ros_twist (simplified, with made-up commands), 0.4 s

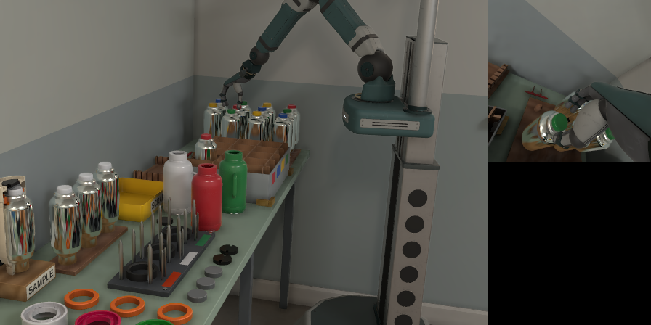R 569 -333 217, 1 -1 -100, 82 -57 2, 52, tips 15 13 124, 24 80 126, 7 80 125. Base. Camera 312 2149 689, 8 -96 -27, -100 -9 4

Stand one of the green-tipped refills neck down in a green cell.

twist: {linear: {x: 0.002, y: -0.003, z: -0.023}, angular: {x: 0.00, y: 0.00, z: 0.00}}
gripper: {position: 0.042}
thumb: {thumb_x: 0.000, thumb_y: 0.016, thumb_z: 0.000}
index: {index_x: -0.002, index_y: -0.013, index_z: 0.000}
middle: {middle_x: 0.000, middle_y: -0.013, middle_z: 0.000}
cmd_vel: {linear: {x: 0.000, y: 0.000}, angular: {z: 0.000}}
